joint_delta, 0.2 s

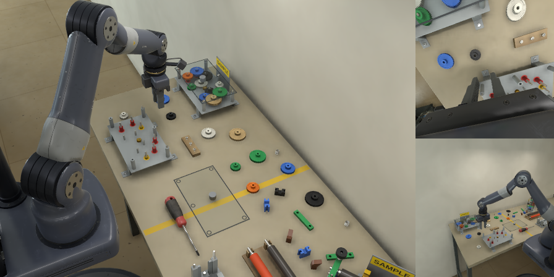R joints -42 49 74 0 58 41, 446 348 920, -1 -1 -100, 1 -100 1, 28. Torso joints 534. Base. Camera 78 -800 1907, 31 65 -70, 90 -44 -1

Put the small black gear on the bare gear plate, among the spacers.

R515567420499510486500 B500500500
